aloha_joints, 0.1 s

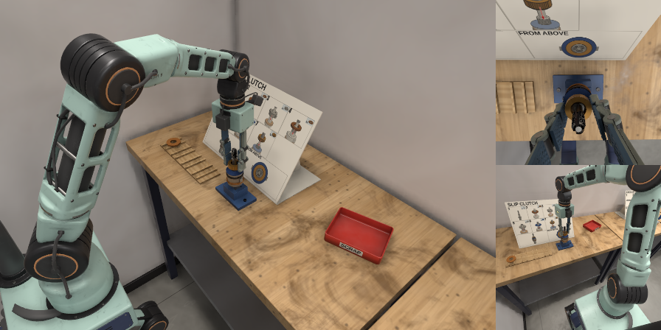R joints 23 22 42 96 -16 68 -173, 499 82 134, 0 0 -100, 27 -96 0, 39. Torso joints 277. Base. Camera 63 -564 722, 47 63 -61, 80 -60 0
[0.394, 0.385, 0.725, 1.677, -0.274, 1.185, -3.016, 0.28, 0.277, 0.000, 0.000, 0.000]

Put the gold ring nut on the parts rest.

[0.395, 0.379, 0.727, 1.667, -0.269, 1.199, -3.018, 0.16, 0.277, 0.000, 0.000, -0.001]
